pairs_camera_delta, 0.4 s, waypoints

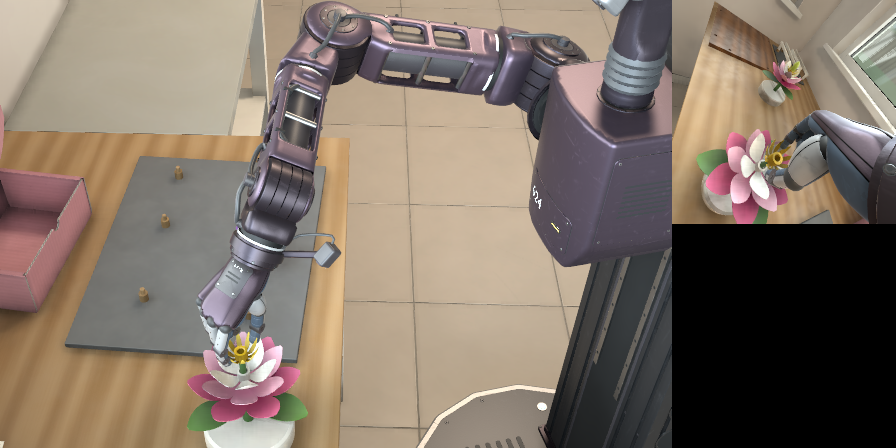R -115 148 1057, 0 74 67, -65 51 -56, 20, tips 13 16 105, 13 61 106, 5 37 58, -8 35 51, -18 34 46. Base. Camera 1003, 0 -73 -68

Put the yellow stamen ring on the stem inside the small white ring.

position x=+0 y=+8 z=+8 rotation rx=+0.0 ry=+0.4 rz=-0.4 grip=-15 thumb thumb_x=+0 thumb_y=+4 thumb_z=+0 index index_x=+0 index_y=-4 index_z=-1 middle middle_x=+0 middle_y=+0 middle_z=+0 ring ring_x=+0 ring_y=+0 ring_z=+0 little little_x=+0 little_y=+0 little_z=+0 | base forward=+0 left=+0 turn_left=+0.0
